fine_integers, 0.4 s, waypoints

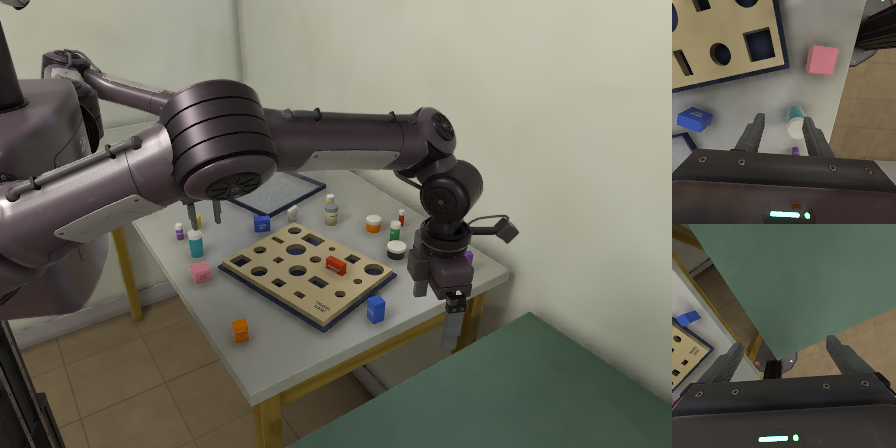R 629 -166 261, 0 0 -100, 0 -100 0, 110. L 266 439 107, 1 0 -100, -93 -37 -1, 50. Base. Camera 361 -721 771, 17 84 -51, 98 -19 2
62862,-16599,26113,31405,26,12,11000,26576,43860,10675,-25973,17605,-83,4968,0,0,0

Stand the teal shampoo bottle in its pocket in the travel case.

62898,-16640,26059,31405,30,11,11000,23110,45606,9412,-25797,17983,19,4968,0,-1,0
